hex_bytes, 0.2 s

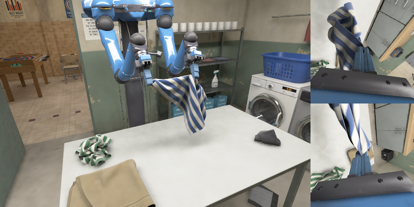R -36 241 820, 24 81 -54, 31 -59 -74, 3. L 202 241 923, 5 78 -62, 45 -57 -69, 2. Base. Camera 1476, -1 39 92, 100 3 0

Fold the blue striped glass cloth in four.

7FD803819800800800F7E81B8088077F07E27F0FDB800800800
